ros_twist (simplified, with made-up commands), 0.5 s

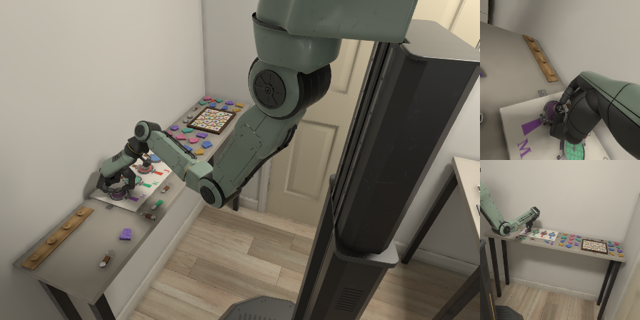R 639 -189 24, 6 3 -100, 89 45 7, 14, tips 22 33 129, 23 77 132, 8 54 75, -13 52 67. Base. Camera 79 523 787, 13 -79 -60, -98 -18 3

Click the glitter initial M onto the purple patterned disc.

twist: {linear: {x: -0.002, y: 0.002, z: -0.016}, angular: {x: 0.00, y: 0.00, z: -0.09}}
gripper: {position: 0.000}
thumb: {thumb_x: 0.004, thumb_y: 0.020, thumb_z: -0.008}
index: {index_x: 0.004, index_y: -0.018, index_z: -0.011}
middle: {middle_x: 0.000, middle_y: -0.002, middle_z: 0.004}
ring: {ring_x: 0.000, ring_y: -0.002, ring_z: 0.004}
cmd_vel: {linear: {x: 0.000, y: 0.000}, angular: {z: 0.000}}
